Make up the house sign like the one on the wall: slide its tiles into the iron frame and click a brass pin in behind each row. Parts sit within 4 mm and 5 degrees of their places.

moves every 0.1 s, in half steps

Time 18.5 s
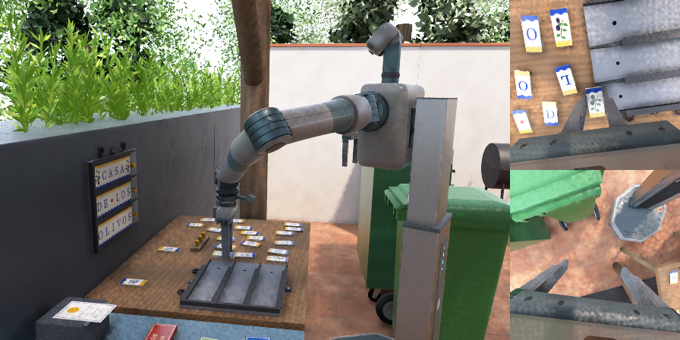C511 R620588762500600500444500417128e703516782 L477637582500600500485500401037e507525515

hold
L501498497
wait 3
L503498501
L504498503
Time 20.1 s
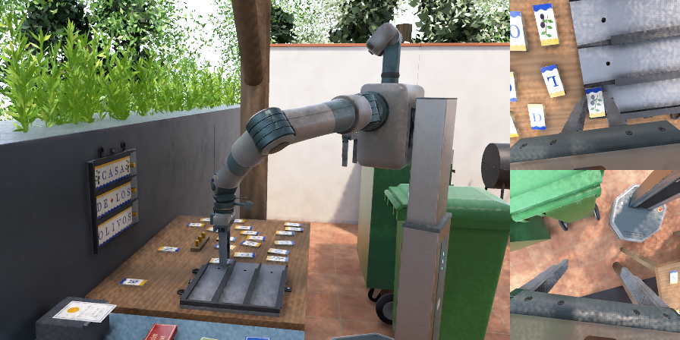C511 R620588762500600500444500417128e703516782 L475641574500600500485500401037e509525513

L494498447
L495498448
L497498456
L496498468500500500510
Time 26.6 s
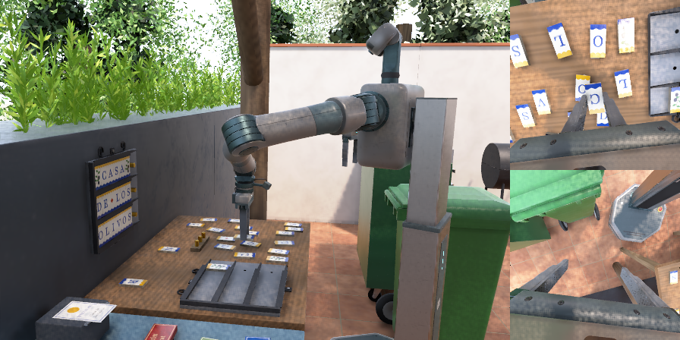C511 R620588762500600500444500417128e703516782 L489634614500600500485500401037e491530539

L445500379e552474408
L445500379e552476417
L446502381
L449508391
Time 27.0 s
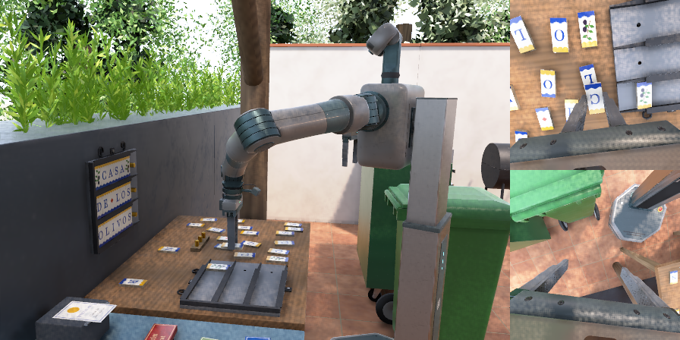C511 R620588762500600500444500417128e703516782 L479634593500600500485501401037e500526523

L455514406
L468514429
L478510451
L490506474
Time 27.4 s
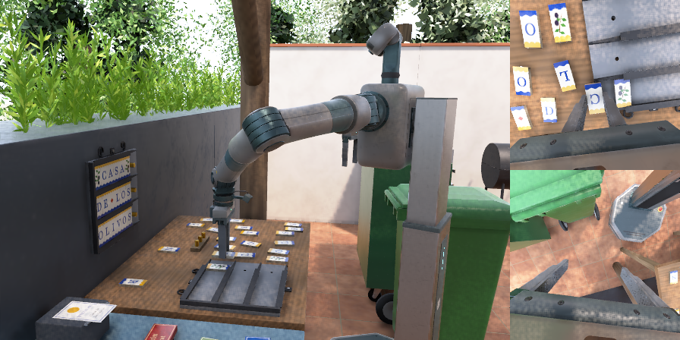C511 R620588762500600500444500417128e703516782 L474637581500600500485500401037e506525517

hold
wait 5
L503496501
hold
hold
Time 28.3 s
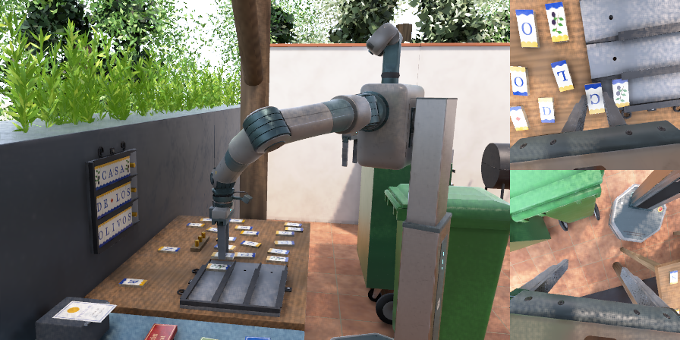C511 R620588762500600500444500417128e703516782 L473637581500600500485500401037e506524516

hold
L499506494
L499516485500498500500
L496520472
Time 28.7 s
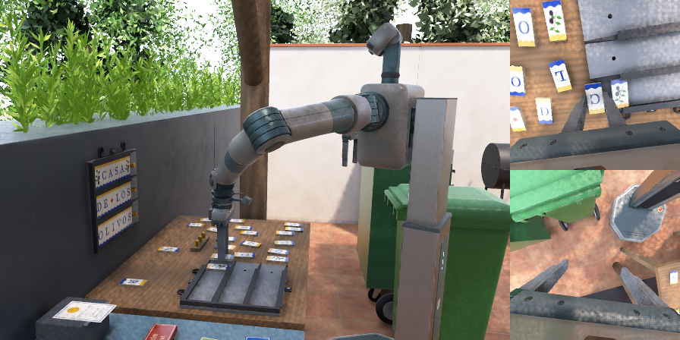C511 R620588762500600500444500417128e703516782 L473638580500600500485500401037e506525516

L496516463
L493508454501500502500
L495504448
L493500445
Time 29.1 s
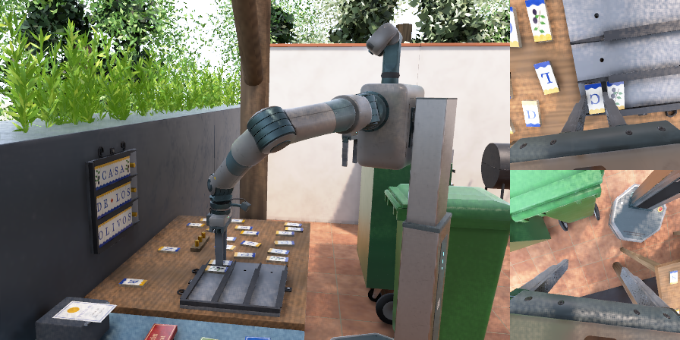C511 R620588762500600500444500417128e703516782 L472641571500600500485500401037e509524513

L494498447
L494498455
L497498465500500500510
L498498480500500500509
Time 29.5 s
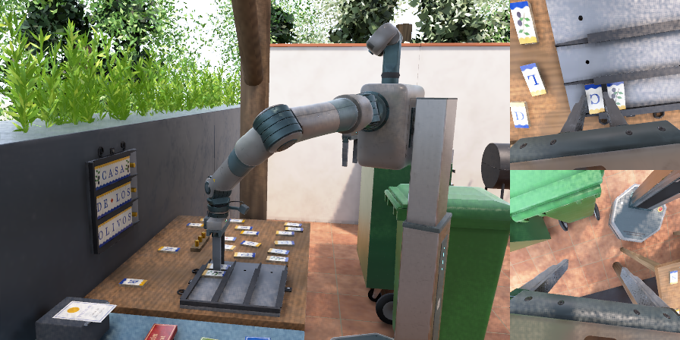C511 R620588762500600500444500417128e703516782 L471640564500600501485501401047e513523509

hold
hold
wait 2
L503480501
L502464508
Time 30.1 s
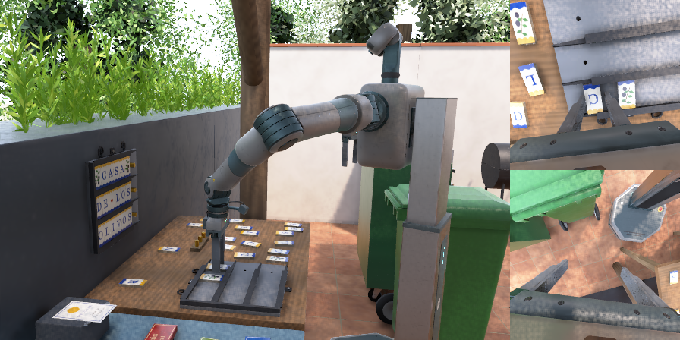C511 R620588762500600500444500417128e703516782 L471640563500600501485501401046e513523509

L504458541
L507466580
L509480613e445510553
L511490628
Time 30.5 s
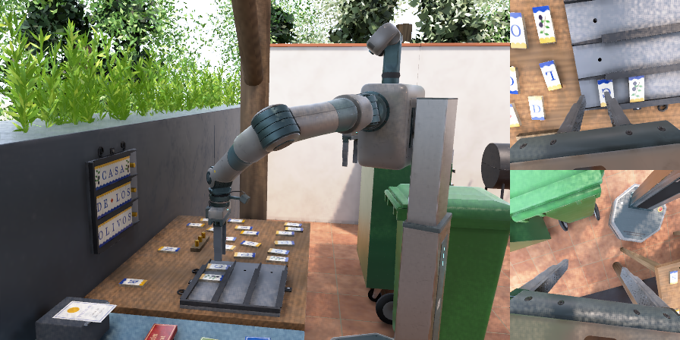C511 R620588762500600500444500417128e703516782 L471634575500600501485501401046e510523512

L510496636
L513496636
L513498636
L513498636e432520605
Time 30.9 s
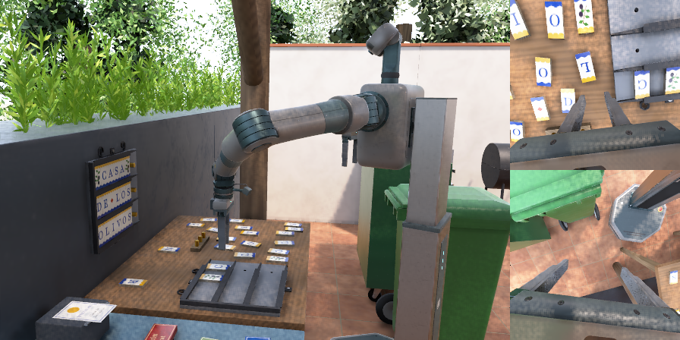C511 R620588762500600500444500417128e703516782 L473634599500600500485500401046e498527527

L513498636
L511496637
L513498636
L513498636500502500500
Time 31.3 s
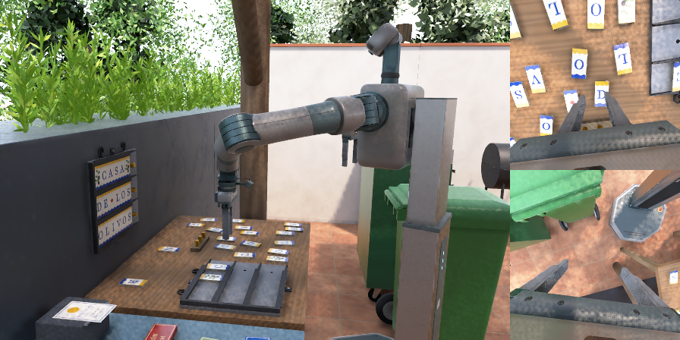C511 R620588763500600500444500417128e703516782 L475633623500600500485500401046e487530547

L513498636e460516627
L513498636e466514630
L510498636e473514631
L510498636e481516629
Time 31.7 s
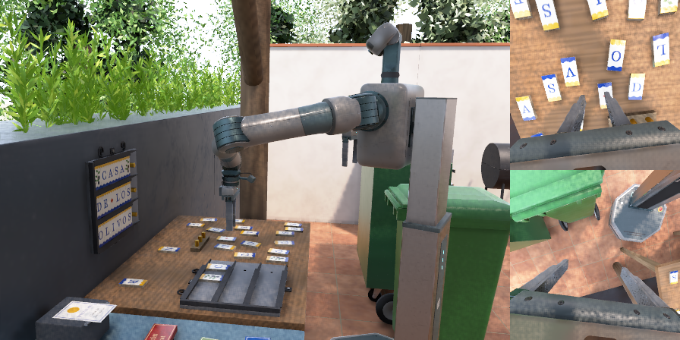C511 R620588763500600500444500417128e703516782 L477634647500600500485500401046e481533569

L510496636e489516629
L510496636e496514630
L512500635e503514631
L512502635
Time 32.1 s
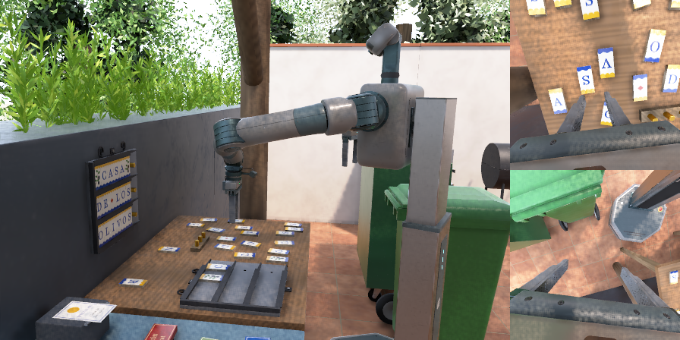C511 R620588763500600500444500417128e703516782 L478633672500600500485500401046e479535592

L511508624
L509512609
L507512580
L505510554
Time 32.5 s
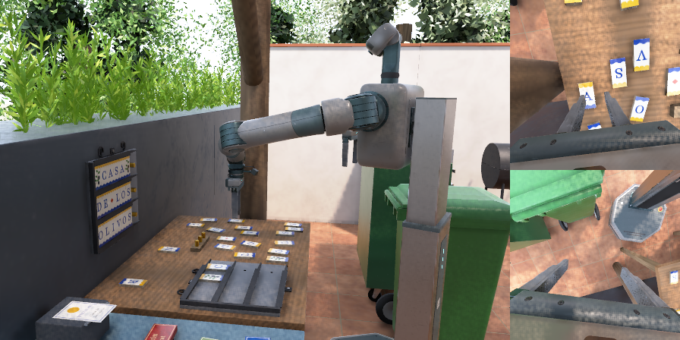C511 R620588763500600500444500417128e703516782 L480635692500600499485499401046e483539612

L504504528
hold
L500498500
hold
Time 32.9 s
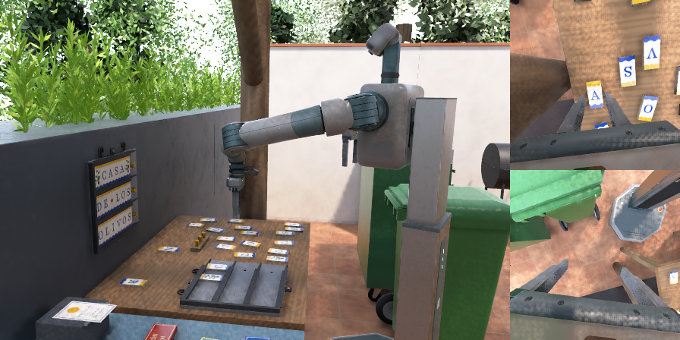C511 R620588763500600500444500417128e703516782 L480636696500600500485500401046e484540615

hold
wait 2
L500498496
hold
hold
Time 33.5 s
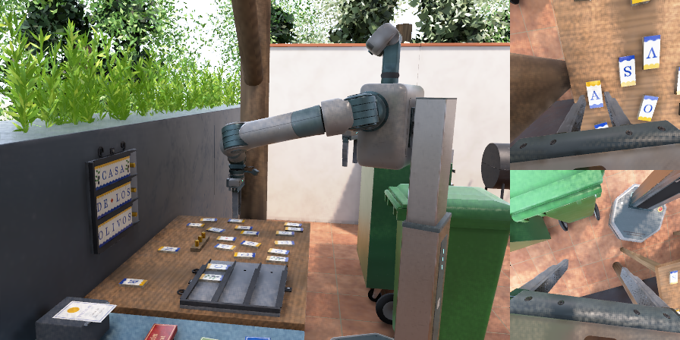C511 R620588763500600500444500417128e703516782 L480636696500600500485500401046e484540615

hold
L501510497500502500500
L502520499500504500500
L502528499
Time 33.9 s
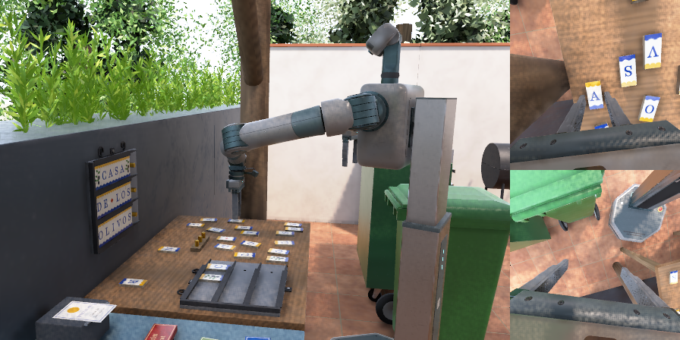C511 R620588763500600500444500417128e703516782 L480638696500600500483500401046e484541615

L502528499
L501524497e506510511
L501516497
hold
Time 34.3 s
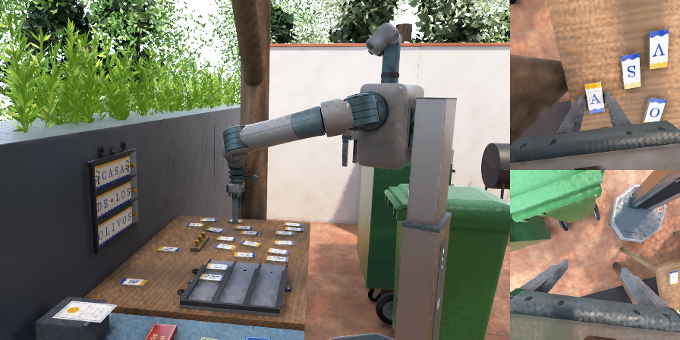C511 R620588763500600500444500417128e703516782 L480643696500600500483500401046e485543617

L501502497
hold
L501498497500500500460
L501498497500500500460
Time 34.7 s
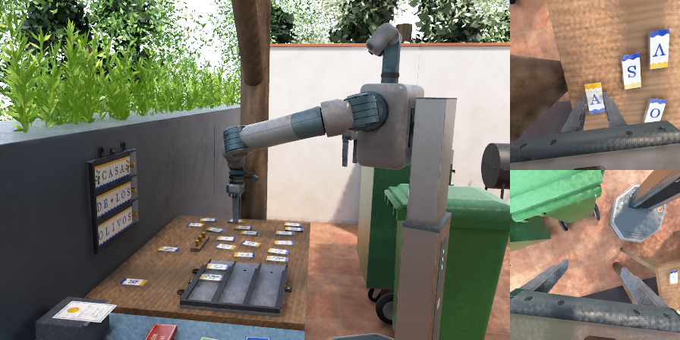C511 R620588763500600500444500417128e703516782 L480643696500600500483500401037e485543617

L501498497500500500463
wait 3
L501480497
L501462493502502499500
L497448470502514499500
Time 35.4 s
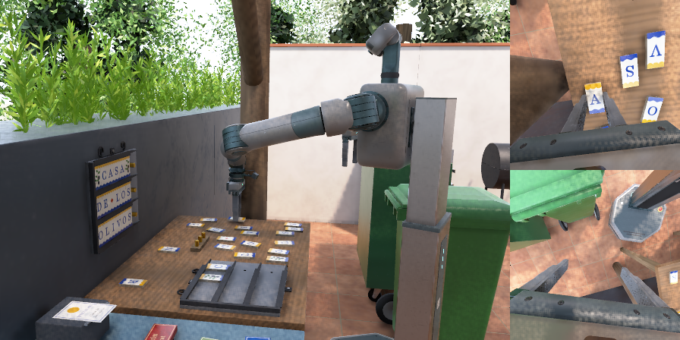C511 R620588763500600500444500417128e703516782 L480639695500600500482500402037e484542616

L496448438500532500500
L495462407500558500500
L494478389500580500500e479470402
L495494378499592498500e484474395
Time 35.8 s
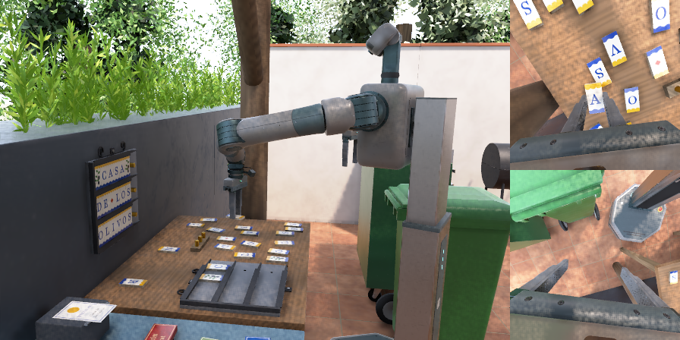C511 R620588763500600500444500417128e703516782 L479633680499600501448500415037e480536602

L494498376499596498500e489476397
L493498374497596499500e494476394
L494498376498598501500e500478395
L493498374500598500500e505478392
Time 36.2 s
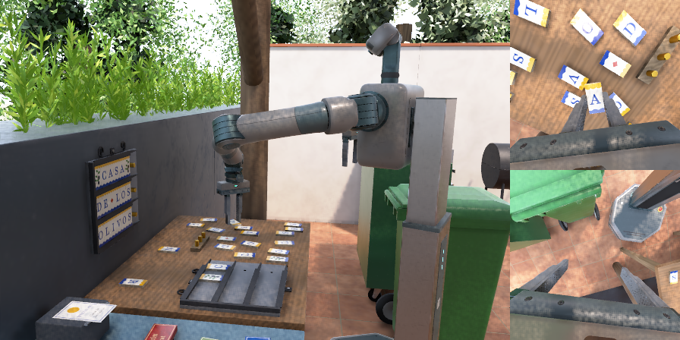C511 R620588763500600500444500417128e703516782 L478633658500600500409500459037e479532582

L493498374500598500500e510480394
L494500376500598500500e515476394
L495500375500598500500
L494498376500598500500
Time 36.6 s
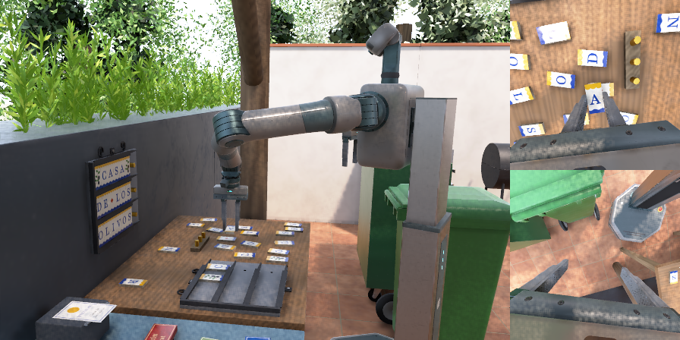C511 R620588763500600500444500417128e703516782 L476634636500600501402500517037e481528562

L494498376498598501500
L494500376498598501500
L494498376498598501500e539476404
L494498376500598500500
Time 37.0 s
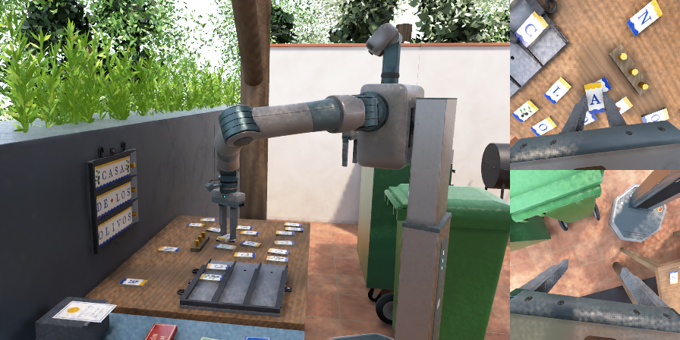C511 R620588762500600500444500417128e703516782 L475634614500600500429499570037e488524544

L494498376500598500500
L494502376500598500500
L493506379498596501500
L495510391498588501500
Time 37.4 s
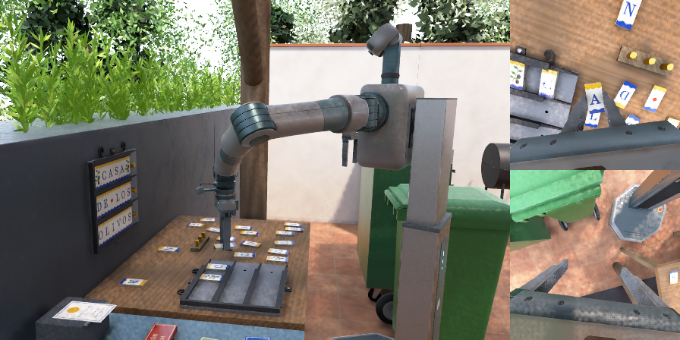C511 R620588762500600500444500417128e703516782 L474634593500600500479500598037e497522526

L495512407498576501500
L497512431500558500500
L499510453500540500500e518496479
L499504473
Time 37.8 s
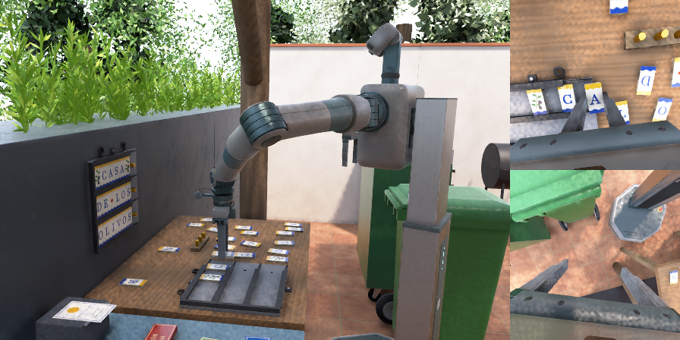C511 R620588762500600500444500417128e703516782 L473637581500600500513500599037e504521518

L500500488
hold
hold
L503498501500502500500
hold
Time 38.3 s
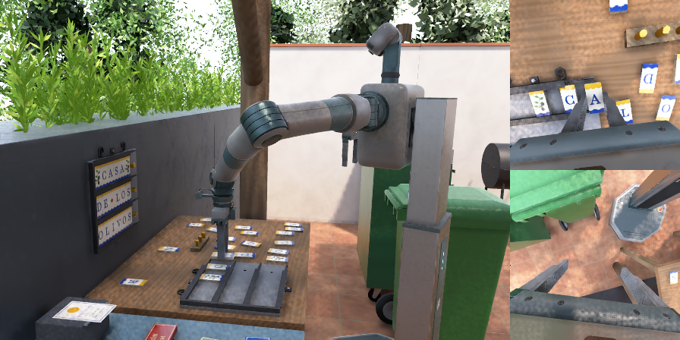C511 R620588762500600500444500417128e703516782 L473637580500600500515500599037e504521518

L500502496
L499512489
L497518479
L495518471
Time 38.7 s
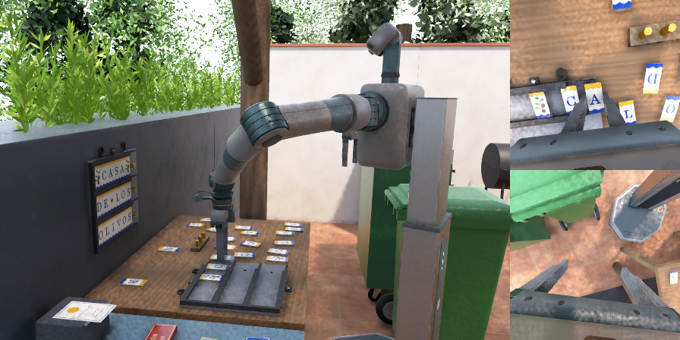C511 R620588762500600500444500417128e703516782 L472639578500600500515500599037e505521518

L493512458
L494506451
L494500447
L494498444
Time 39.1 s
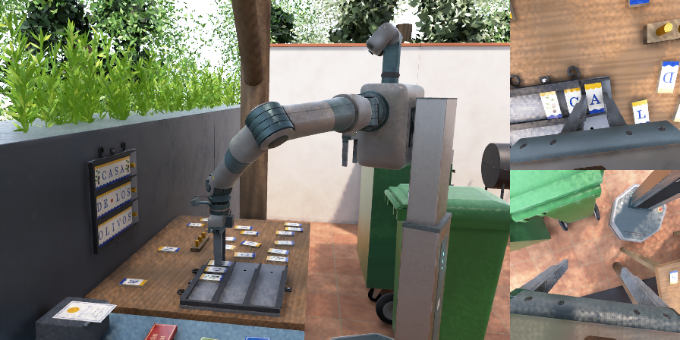C511 R620588762500600500444500417128e703516782 L471640570500600500515500599037e508522514

L494498451
L497498461
L497498474500500500510
L499498485500500500509
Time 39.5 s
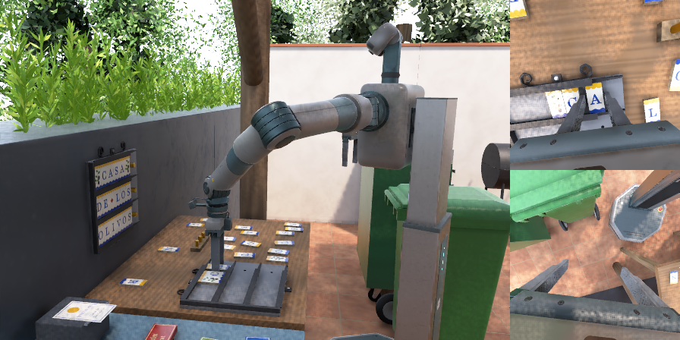C511 R620588762500600500444500417128e703516782 L470640563500600501515499599047e512521510

hold
L502498499
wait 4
L504498503
hold
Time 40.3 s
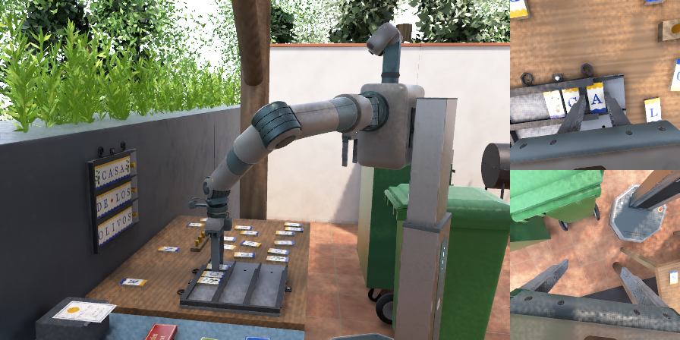C511 R620588762500600500444500417128e703516782 L470640563500600500515499599046e512521510

hold
hold
L502482499
L503468505
L507460533
